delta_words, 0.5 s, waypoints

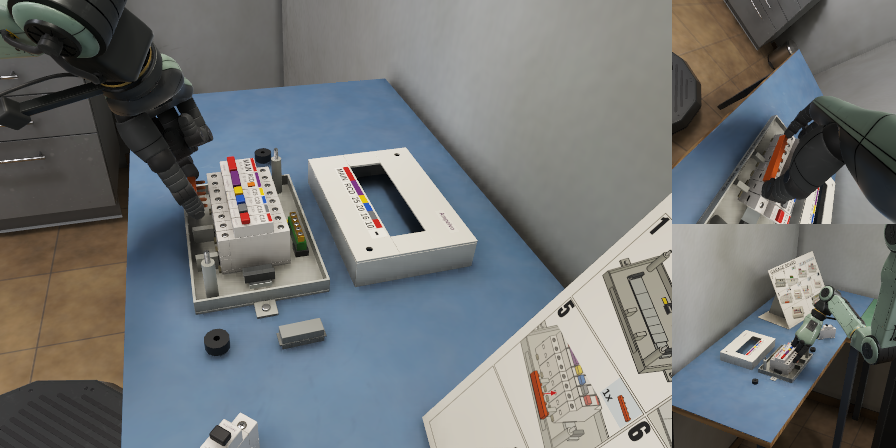R -160 364 541, 38 92 -4, -26 15 95, 54, tips 20 6 149, 19 105 150, 8 53 78, -14 50 70. Base. Camera 451, 2 61 79, 100 -3 0

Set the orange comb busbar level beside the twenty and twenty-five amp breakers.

R right 9 down 33 near 31 tipaway 11 ccw 2 tipleft 4 close 15t501516500i502485500m500500499r500501497 B500500500
